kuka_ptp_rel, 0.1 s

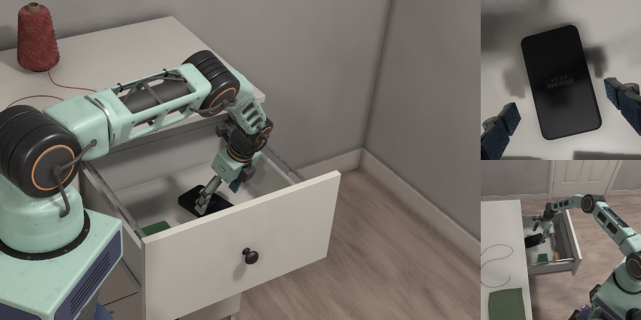R joints 24 90 21 52 -3 38 -90, 661 -63 61, 14 31 -94, 93 -37 1, 108. Torso joints 438. Camera -723 -554 1251, 77 24 -59, 35 -94 6

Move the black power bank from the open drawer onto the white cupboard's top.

PTP_REL {A1 -0.65, A2 1.14, A3 0.00, A4 -1.59, A5 0.01, A6 0.31, A7 0.18}
